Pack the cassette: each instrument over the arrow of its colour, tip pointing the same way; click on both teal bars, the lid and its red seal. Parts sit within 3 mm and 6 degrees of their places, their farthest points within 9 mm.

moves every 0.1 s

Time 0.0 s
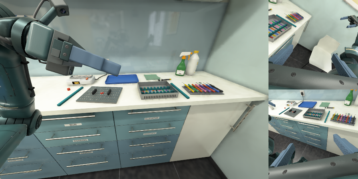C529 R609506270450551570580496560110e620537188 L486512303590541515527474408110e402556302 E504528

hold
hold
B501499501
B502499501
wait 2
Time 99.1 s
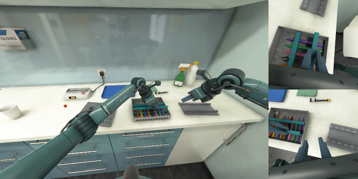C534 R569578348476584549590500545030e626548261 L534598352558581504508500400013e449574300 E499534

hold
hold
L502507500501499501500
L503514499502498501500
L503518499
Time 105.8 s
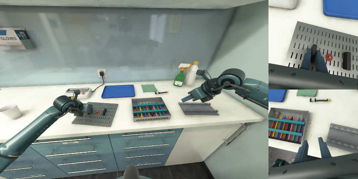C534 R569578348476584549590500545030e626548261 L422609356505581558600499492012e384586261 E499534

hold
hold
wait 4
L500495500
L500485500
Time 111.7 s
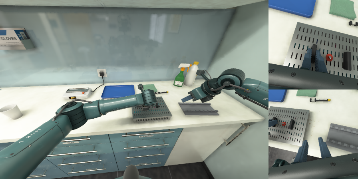C534 R569578348476584549590500545030e626548261 L509601361494578562600500510015e440562305 E499534

hold
hold
hold
hold
hold
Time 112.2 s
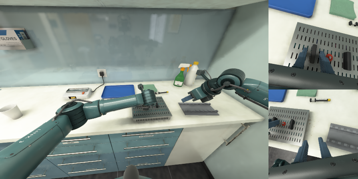C534 R569578348476584549590500545030e626548261 L509601361494578562600500510034e440562305 E499534

L500495499498500500500
L500486499497500500500
L495477500
L487472501
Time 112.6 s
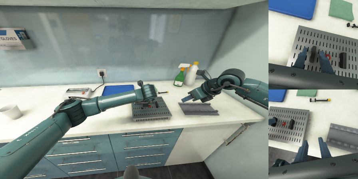C534 R569578348476584549590500545030e626548261 L508595361494580560600500510034e440560306 E499534

L472478502500499500500
L457489503
L444499504499499500500
L436503505499499500500
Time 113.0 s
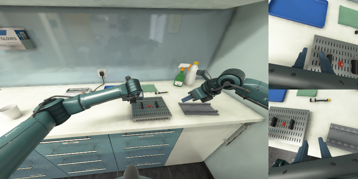C534 R569578348476584549590500545030e626548261 L489590362494580559599500511034e425558305 E499534

L432503505499499500500
L431503505499499500500
L431502505499498500500
L432503504
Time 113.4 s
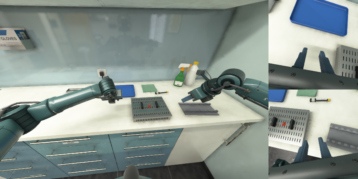C534 R569578348476584549590500545030e626548261 L460591364493581559599500513034e402558297 E499534

L432501505499499500500
L431501505499499500500
L431501505499498500500
L431502505
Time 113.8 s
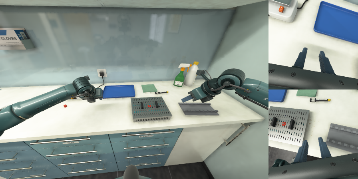C534 R569578348476584549590500545030e626548261 L432592366492581557599500514034e385557284 E499534

L432502505
L432503505499499500500e476490471
L432504505499498500500
L431505505
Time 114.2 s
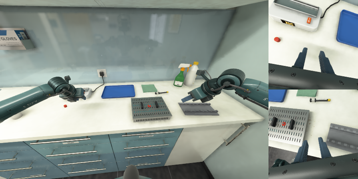C534 R569579348476584549590500545030e626548261 L403594368491582556599500516034e374553272 E499534

L432506505500499500500
L433506505500499500500
L441509504
L453512504500499500500
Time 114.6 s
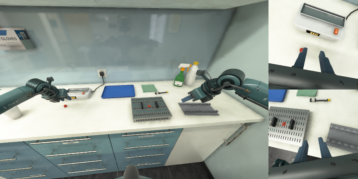C534 R569579348476584549590500545030e626548261 L377597370491582556599500517034e370552265 E499534

L468516502
L484519501
L494515500
hold
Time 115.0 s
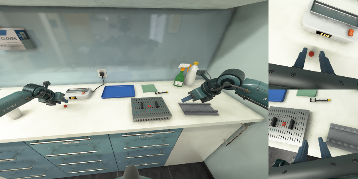C534 R569579348476584549590500545030e626548261 L371603370490582556598500517034e370554264 E499534

L500501500
hold
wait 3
L501499501
hold
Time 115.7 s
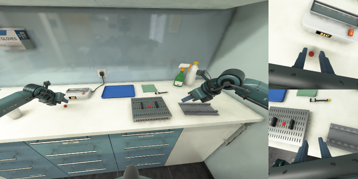C534 R569579348476584549590500545030e626548261 L371603370490582556598500517034e371554264 E499534

hold
hold
L499511499
L498521499
L498525499
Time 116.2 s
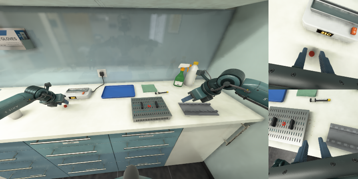C534 R569579348476584549590500545030e626548261 L371607370490582556598500517034e371556265 E499534

L499520500
L501512500
hold
L500503500499500500500
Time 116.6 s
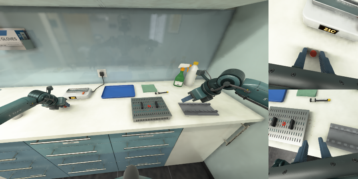C534 R569579348476584549590500545030e626548262 L370612370490582556598500517035e371557265 E499534

hold
hold
L501503500500500500465
hold
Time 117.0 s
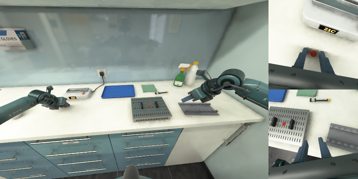C534 R569579348476584549590500545030e626548262 L370612370490582556598500517033e371557265 E499534

hold
hold
L500503500
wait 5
L500502500
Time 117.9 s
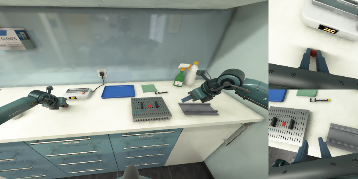C534 R569579348476584549590500545030e626548262 L370612370490582556598500517017e371557265 E499534

L500493500
L500481500
L500464501
L501456500
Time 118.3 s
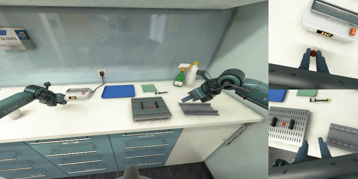C534 R569579348476584549590500545030e626548261 L370602370490582556598500517017e371555264 E499534

L508459499e497485501
L519471499499501500500
L536485498499503500500
L550494498500504500500
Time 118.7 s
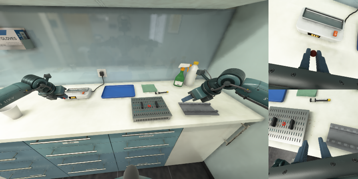C534 R569578348476584549590500545030e626548261 L381591370491583556599500515017e370550265 E499534

L561498497501505500500
L566500496500505500500
L568500496500505500500
L568499496500505500500
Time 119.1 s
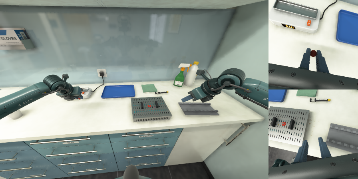C534 R569578348476584549590500545030e626548262 L408591368495582557600501508017e373553270 E499534

L568499496500505500500e517502525
L569499496500505500500e521503528
L568499496500505500500
L568500496500506500500
